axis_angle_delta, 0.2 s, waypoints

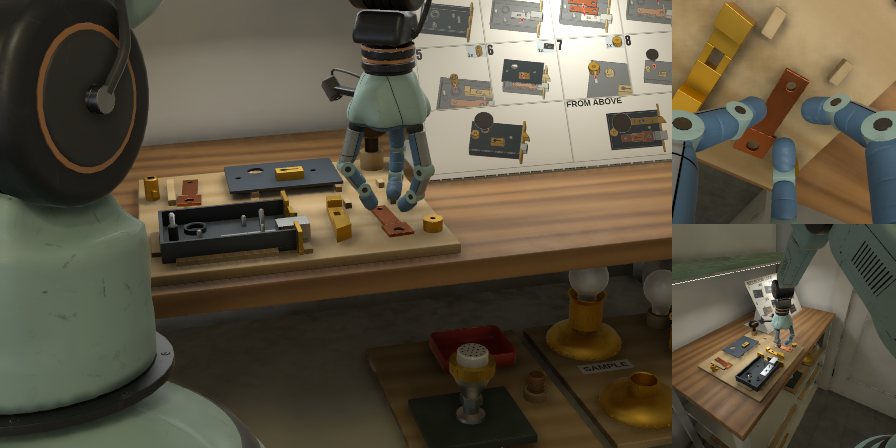R 514 -177 40, 0 0 -100, 39 -92 0, 29, tips 0 -23 147, 19 11 146, -19 11 146. Base. Camera -511 -247 424, 92 12 -38, 12 -99 -3

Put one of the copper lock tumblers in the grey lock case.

position: 0.0 0.1 -0.9; rotation: -0.03 -0.11 -0.99 0.5; gripper: 2.9; thumb: 0.0 0.0 0.0; index: 0.1 0.0 0.0; middle: 0.0 0.0 0.0
base: 0.0 0.0 0.0
